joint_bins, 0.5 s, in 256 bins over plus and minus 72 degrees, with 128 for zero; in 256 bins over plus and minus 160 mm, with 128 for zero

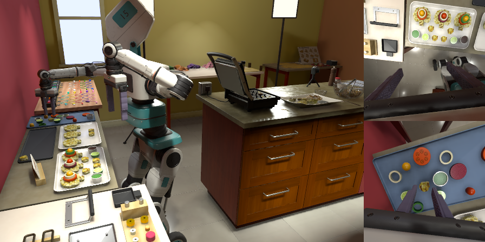R joints 78 73 -77 77 -94 91 -48, 458 -534 60, 0 0 -100, -78 63 0, 43. L joints 127 72 -91 115 -63 115 -131, 330 339 277, 0 0 -100, 0 -100 0, 128. Torso joints 366. Base. Camera 749 1414 648, -54 -77 -34, -82 57 0

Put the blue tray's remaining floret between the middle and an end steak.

121 127 126 126 128 119 128 63 128 128 128 128 128 128 128 255 128 128 128 128
